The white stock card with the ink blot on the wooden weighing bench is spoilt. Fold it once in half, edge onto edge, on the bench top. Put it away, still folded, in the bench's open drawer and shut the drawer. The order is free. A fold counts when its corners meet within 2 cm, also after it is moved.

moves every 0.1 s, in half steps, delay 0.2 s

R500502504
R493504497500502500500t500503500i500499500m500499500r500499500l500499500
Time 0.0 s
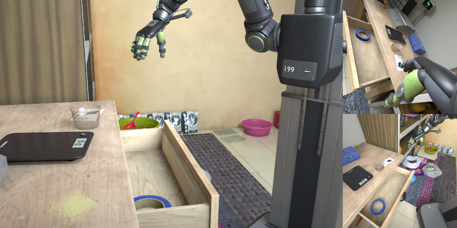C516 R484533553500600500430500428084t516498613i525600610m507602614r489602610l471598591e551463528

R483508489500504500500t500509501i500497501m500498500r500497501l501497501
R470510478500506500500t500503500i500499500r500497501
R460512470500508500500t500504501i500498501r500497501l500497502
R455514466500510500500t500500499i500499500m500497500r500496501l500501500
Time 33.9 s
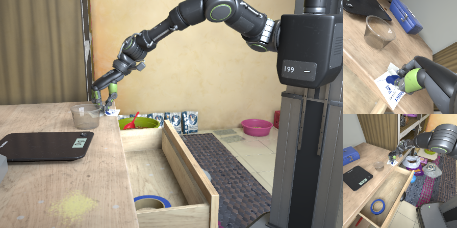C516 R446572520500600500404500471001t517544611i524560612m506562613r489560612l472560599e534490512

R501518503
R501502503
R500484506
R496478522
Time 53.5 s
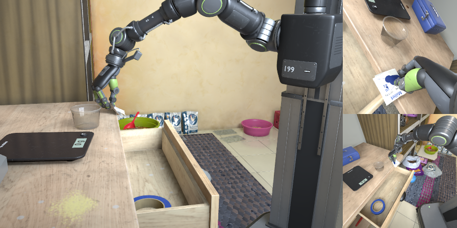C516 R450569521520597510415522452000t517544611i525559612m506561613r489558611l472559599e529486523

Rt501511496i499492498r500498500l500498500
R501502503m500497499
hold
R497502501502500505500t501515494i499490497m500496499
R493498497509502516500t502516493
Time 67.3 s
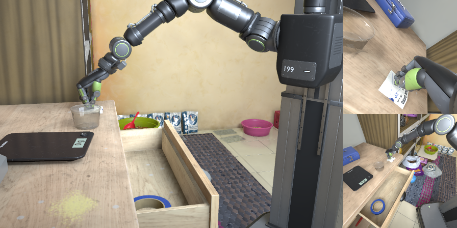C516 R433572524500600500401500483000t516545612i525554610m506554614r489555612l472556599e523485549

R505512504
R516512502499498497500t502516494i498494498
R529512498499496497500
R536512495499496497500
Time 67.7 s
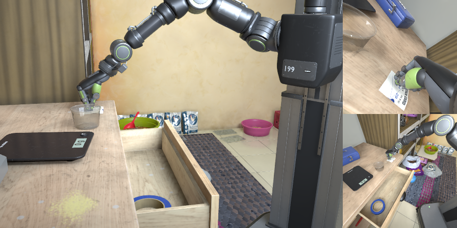C516 R433572524498600500401498483000t516547612i526554610m506550614r489551611l472552598e523487549

R538510495501496498500
R538510495501496498500t502515494
R537512497499496497500
R537510497499496497500
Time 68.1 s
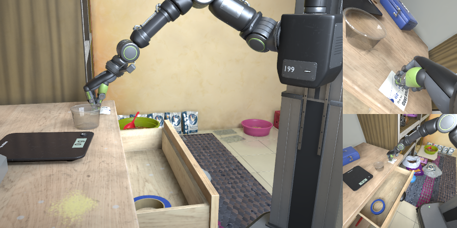C516 R440572522498600500402498479000t516548612i525556611m506550614r489551611l472552598e525482548

R537510497501494496500
R536512497
R532512495499496497500
R522510500
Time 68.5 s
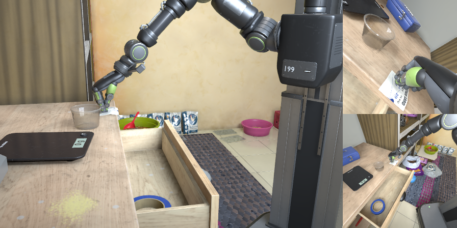C516 R447572520499600500403499476000t516548612i525556611m506550614r489551611l472552598e528478548

hold
R504502506
R504492506t501512496i499494498m501498499
R502480505t502514494i499493497m500497498
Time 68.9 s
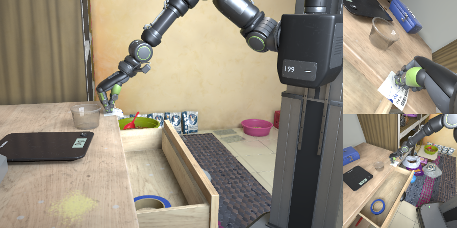C516 R450572518499600500403499474000t516548612i525556611m506550614r489551611l472552598e530476548

R500468504m500496498r500499500
R502468505498500506500t501509496i499495498m500499499r500502501l500502501
R505476508498500512500t499500500i499499500m501504500r500505501l500505501
R505488510494500521500t499490502i500505501m500510501r500510501l500510502
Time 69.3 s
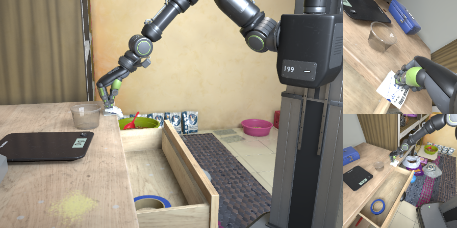C516 R451568519499600500403499474000t517549611i525557611m506551614r489551611l472552598e532473549

R505494508491500529500t499492502i500502501m500507500r500503499l500507501
R507498509492500533500t499488502i500505501m500510501r500509500l500508501e513494439
R509500510492500533500t500496501i500502501m500503500r500504500l500502500e509500431
R509500510492500533500t500493500i500505501m500506500r500509501l500505500
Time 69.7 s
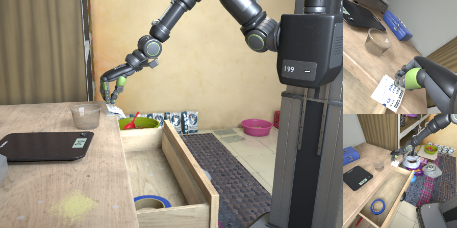C516 R452565519482598495405481475000t516543613i525559612m506558614r489556611l472561599e535470547

R508502512490500532500t500498500i500501500m500501500r500503500l500501500
R508502512490500532500t500494500i500505501m500505500r500506500l500505500
R511502511492502533500t500499500i500501500m500501500r500500499l501500500
R519504512491500535500t500495500i500507501m500506500r500505500l501505500
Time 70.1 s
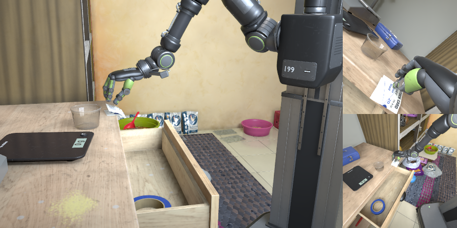C516 R453564520459590489413457477009t516537613i525562613m506563614r489564612l472565599e536470539

R529506513491500535500t500499500i500503500m500502500r500502500l500502500
R535508516492500533500t500494500i500507501m500506500r500507500l500506500
R535508516490500531500t500497500i500503500m500502500r500503500l500503500
R528508511493500525500t500494500i500505501m500505500r500505500l500505500
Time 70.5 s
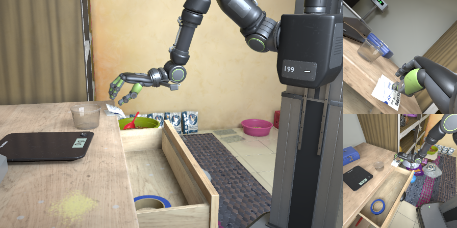C516 R458564522438577484426436480017t516534613i525567613m506567614r489567612l472568599e532475535

R518506509495500518500
R509504505496500509500t500497500
hold
hold
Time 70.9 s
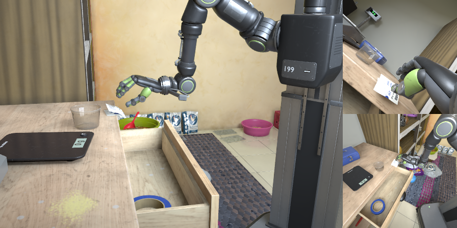C516 R463565524426565481438424483027t516528613i525572614m506572614r489572612l472573599e527482535

R506508507497494507500t500497500i500503500m500503500r500503500l500504499
R513516511494490515500
R512530513494490517500t500495500i500504500m500504500r500504500l500506499
R505540508495492513500t500497500m500503500
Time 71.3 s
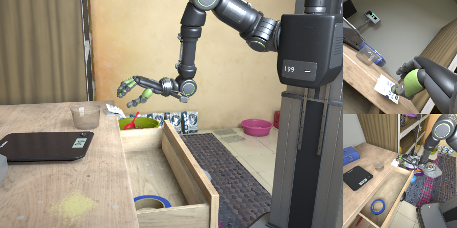C516 R464566524424561478441421483031t516527613i525574614m507574614r489574612l472573599e526484535

R496546505497496507500
R487544499
R476528495
R469512492500500500500
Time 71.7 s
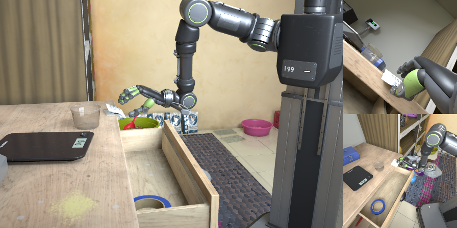C516 R464574525421554472449416483037t516523613i525577614m507577615r489577612l472577598e520496536

R467504492
R469500492t500503500m500497500r500497500l500498500
R482494495i500498500
R496490500t500506500m500494500r500495500l500496501
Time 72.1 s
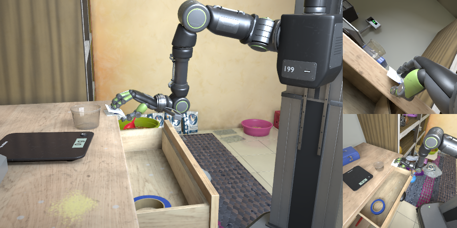C516 R458576523420554472449416483037t516523613i525577614m507577615r489577612l472578598e519500536

R503490503t500505500m500495500r500495500l500497500
R505492504t500505500i500496500m500494500r500494500l499496500
R504492506t500504500i500492500m500495500r500495500
R504492506t500505500i500491499m500494500r500494500l500497500
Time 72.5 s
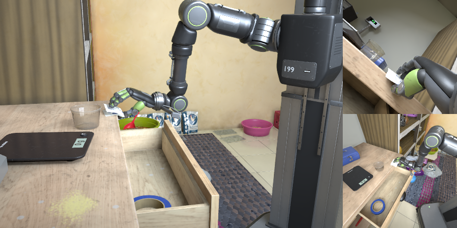C516 R457574522421554473449416483028t516529613i525575614m507571615r489572612l473572599e519498536

R503494503t500505500i500491499m500494500r500495500l500495501
R503496503t500505500i500496500m500494500r500494500
R502498505t500505500m500495500r500495500l500494500
R502500505t500505500i500496499l500497500
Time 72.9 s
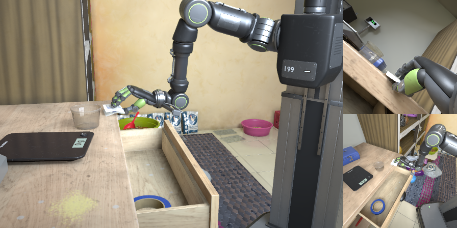C516 R458572522421554472449416483015t516534613i525565613m507565615r489565612l472567599e520496536

Rt500505499m500497499r500494500l500494500
Rt501510497i499495499m500495499r500493500l500494499
Rt502515494i499495498m500493498r500493499l500493499
Rt502514495i499495499r500495499
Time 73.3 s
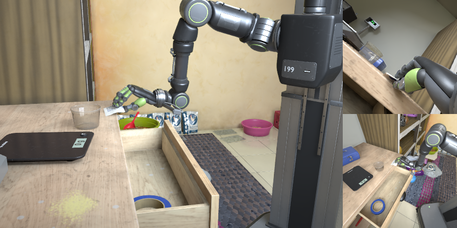C516 R458572523421554472449416483005t516539613i525559612m507561614r489560612l472562599e520496536

hold
hold
hold
Rm499495498l500499500
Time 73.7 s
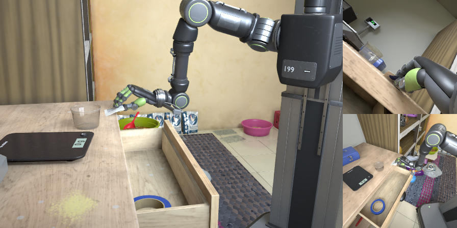C516 R458572523420554472449416483000t517544612i524560612m507559615r489555611l472556598e520496536

Rt501510496r500498500
hold
Ri500493498
R499498502501500498500
R496482500503500493500
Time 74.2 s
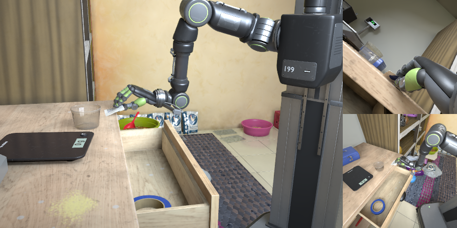C516 R458572523420554473449416483000t516545612i524560612m506559615r489554612l472555598e520496536

R490466498503500486500t502511496i499493498m500494498
R479460494505500481500
R467462492508500479500r500499500l500499500
R455474489507500481500t502512496i499493498m500494498r500498499
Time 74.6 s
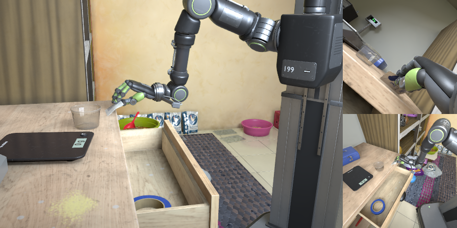C516 R457567522424560474443420481000t516545612i525559612m506559615r489553612l472555598e522490536

R447488486506500483500
R450494485506500485500
R461496489504500489500
R479498494l501499500
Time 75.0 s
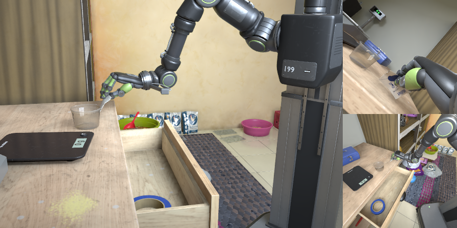C516 R447563519434571477433430477000t516545612i525559612m507558615r489552611l472554598e527481535

hold
hold
hold
R506510507507502494500
R511520511511502487500t501510497
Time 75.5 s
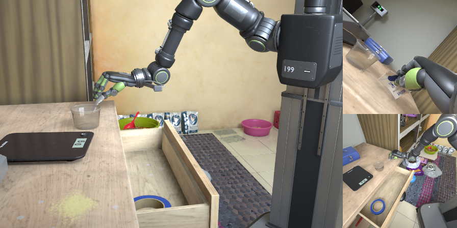C516 R443562517436574478430433476000t516545612i525559612m507558615r489552611l472553598e528481534

R512520509512502481500t501509497i499494498
R508516507509500476500
R505514504509500471500r500499500
R500514504510500469500t501509497
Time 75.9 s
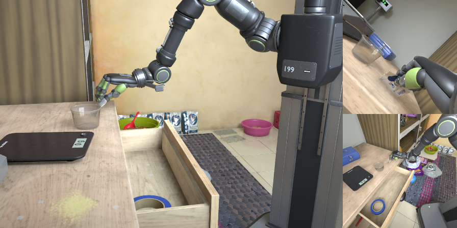C516 R445565518442580484425440473000t516545612i525559612m507558615r489552611l472553598e529479533

R500514504508500467500
R500512504508500467500
R500512504508500469500
R499510504508500469500
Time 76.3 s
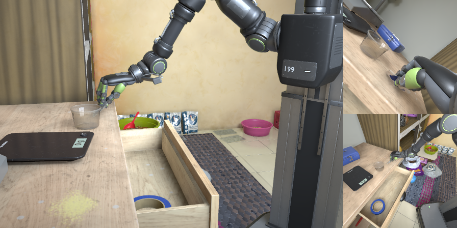C516 R446568519461592489414460469000t516544613i525558612m507558615r489552611l472553598e531476537

R497508503508500469500
R494504504506500472500
R496504505505500482500
R500504506502500494500
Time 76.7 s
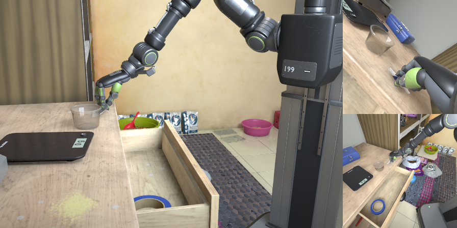C516 R447570518483598495407483468000t516544613i525558612m507558615r489552611l472553598e530475548

R508504507496500509500
R513502509491502522500
R517502511489502528500
R518502509490500531500
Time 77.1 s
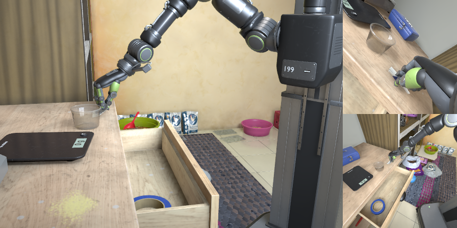C516 R447570519488599495406487467000t516544613i525558612m507558615r489552611l472553598e530476552

R515504510490500531500
R515504512490500531500
R515506512488502532500
R518506509488502532500
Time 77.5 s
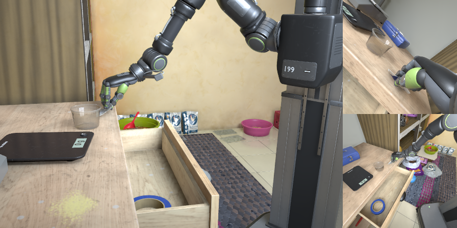C516 R450569519469595489411467469000t516544613i525558612m507558615r489552611l472553598e532474538

R518508509490500531500
R518508509490500531500
R518510509488500532500
R521512508488500532500
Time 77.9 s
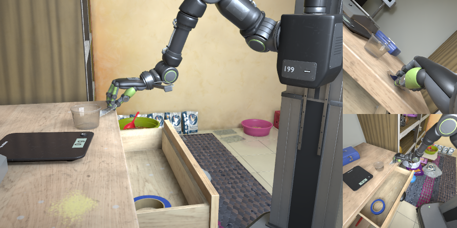C516 R453570520449584482420446473000t516544613i525558611m507557615r489552611l472553598e529479533

R519510507490500531500
R515510506492500527500t501510497m499495498
R509508505494500517500t501506498i500498500m499498499r500502500l499503501
R502508505t501501499i500501500m499500499r500504501l500505501
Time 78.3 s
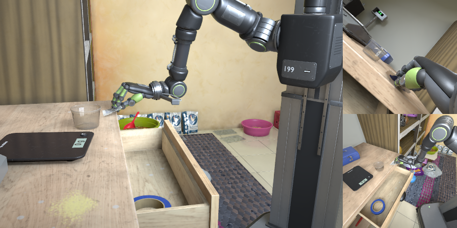C516 R457571521430567476436426478000t516544613i525557611m507557615r489552611l472553598e524488533

R497508503t500492500i500507501m500508499r500513500l500510501
R495510502t500496500i500502500m500503499r500503499l500506501
R495512502t500490501i500507502m500508500r500511499l500509501
R497512503t500495500i500503501m500503500r500505500
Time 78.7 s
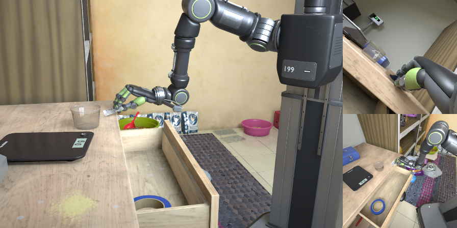C516 R458572521425561474442421480000t516543613i525559612m506558615r489555612l472557599e522493534

R495510502t500490500i500508502m500508501r500507500l501507500
R495508502t500498500i500501500m500501500r500502500l500504500
Rt500494500i500505500m500506500r500507500l500507500
R499504502t500499500i500502500m500502500r500503500l500505500
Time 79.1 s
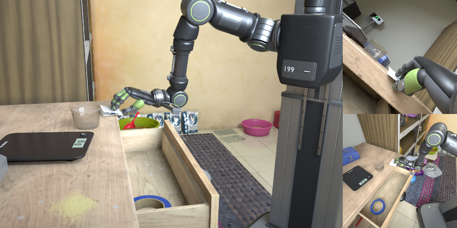C516 R457574521425561474442421480015t516534613i525566613m506565614r489565611l472565600e521495534

Rt500494500i500510501m500507500r500508500l500509499
Rt500490500i500514501m500511500r500511500l500510499
Rt500490500l500509498
R500502504i500508500
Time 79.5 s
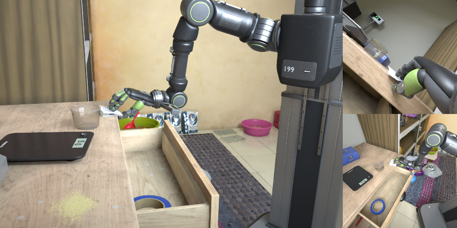C516 R456575521425561474442421480022t516530613i525567613m507570614r489570611l473571599e521495534

Rl499505499
hold
hold
hold
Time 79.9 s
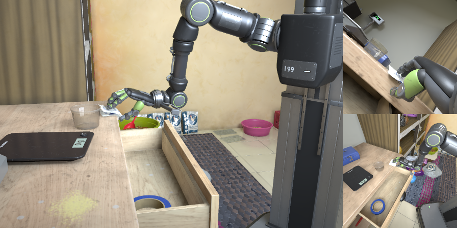C516 R456575521425561474442421480043t516520613i525579614m507580614r489580611l473578598e521495534

hold
R518500509t500501500i500499500m500499500r500499500l500501500
R535494514t500504500i500497500m500497500r500497500l500497501
R534482513501498496500i500499500m500499500r500496500
R521468508503494493500t501509499i500497500m500498500r500494500l500495501
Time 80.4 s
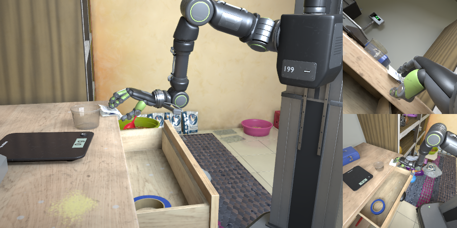C516 R459575522425561474442421480043t516521613i525579614m507580614r489580611l472580598e521495534

R507460505504492491500t500504500i500496500m500496500r500496500
R495460502505492487500t500504500i500494500m500495500r500495500l500496501
R484470496509496478500t500502501i500495500m500495500r500495500l500496500
R479482492511498470500t500503500i500495500m500495500r500495500l500495500
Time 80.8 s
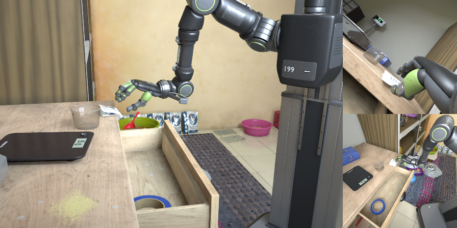C516 R463568523430566473438425476032t516527613i525573614m507576614r489574611l472575599e525487533

R476490491513500466500t500504500i500496500m500495500r500495500l500497500
R472494489513500466500t500505500i500495500m500495500r500495500l500498500
R474496490513500466500t500505500m500495500r500495500l500496500
R476500491514500465500t500505500i500496499m500495500r500495500l500494500
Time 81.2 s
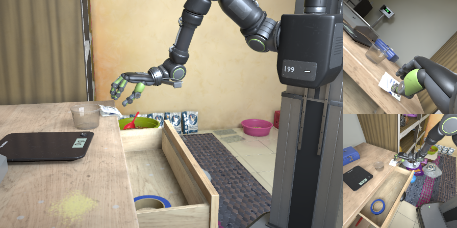C516 R459564521447582478424442469023t516530613i525567613m506570614r489569611l472570599e533476532

R479504492516500465500t500505500m500495500
R482506495515500467500t500505500i500498500m500495500r500496500l500495500
R484508496515502467500m500497500l501499500
R484510496516500465500t500505498i500497499r500493500l500495500
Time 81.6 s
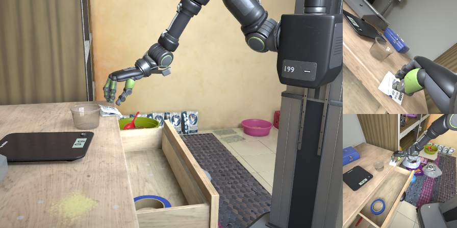C516 R454565518470594487413467464011t516536614i524560612m506565614r489563611l472564599e537471534

R484510498515500467500t500503500i501499500m500498500r500498500l500503500
R482508502513500473500t500505500i501498500m500495500r500494500l500499500
R486518503507502481500t500503501m500495500l500497500e467552554
R492532503504502491500t500504500i500497499m500494500l500499500
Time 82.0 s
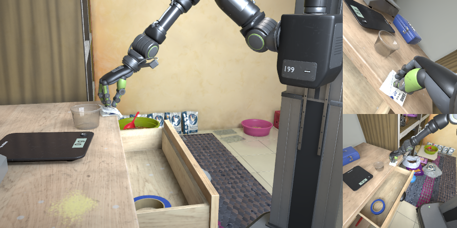C516 R452567516493600497408492462004t516540613i525559612m506562615r489558611l472563599e533473555

R497534501t500504499i500497499m500495500l500498500
R501528503t500507498i499498500m500498499r500497500l501494499
R502516507t501512496i499497499m500498498r500497500l500493499
R501512509t502516494i499495498m500498498r500497499
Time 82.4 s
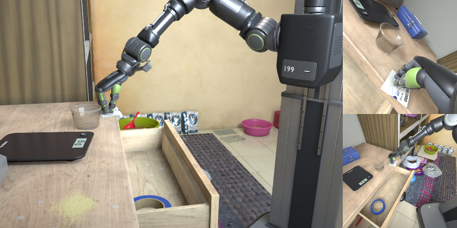C516 R450572516499600500407499463000t516544613i525556611m506555615r489555612l472560599e528481562

R491510507501502498500i499494498r500497499
R479508505501504498500t503515494i499494498m500496500
R473508504501504498500i499494498m500496500l500499500
R473508504501504498500
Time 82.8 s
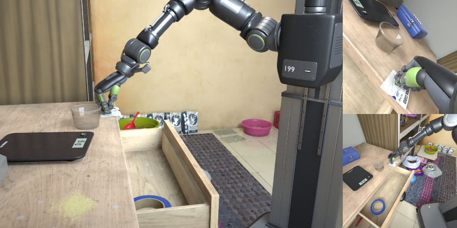C516 R449573516499600500407499464000t516547612i525555611m506554613r489551611l472554598e527482562

R474510505500506500500
R477510504
R485510505
R495506507
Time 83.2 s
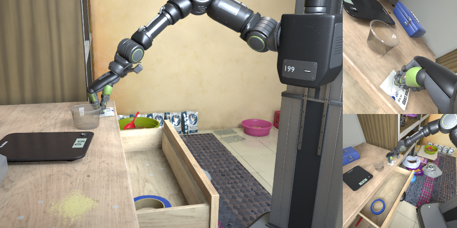C516 R443573515499600500406499467000t516546612i525555611m507552613r489551611l472553598e525486561

R499494508
R502478507
R509466504498502499500
R521462502t502517493i499493497m499495498
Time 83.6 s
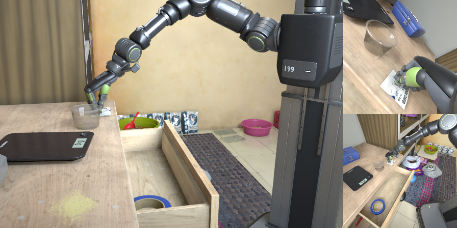C516 R442572516499600500406499467000t516547612i525555611m507553614r489551611l472553598e524487561

R532468501500500500500
R533478502
R523490502
Rt502513495i498493498m500497498r500504500l500504501
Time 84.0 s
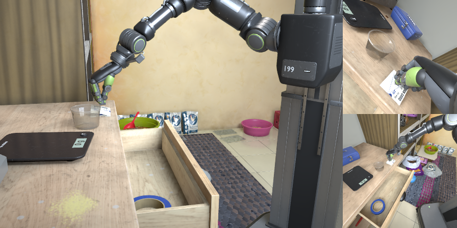C516 R446564515499600500405499468000t516548612i525555611m506553614r489551611l472553598e528481563

Rt501510496i498495498m500498498
Rt500503499i499498499m500500499
Rt501502499i500498499m499500500
hold
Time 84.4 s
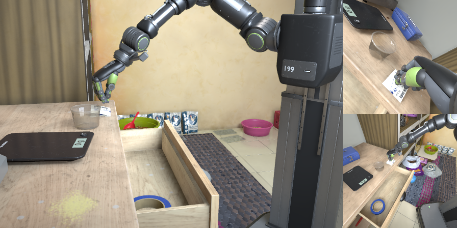C516 R448563515499600500405499468000t516548612i525556611m506554614r489553611l472556599e530478563

R502500507
R502500507m500499500
hold
hold
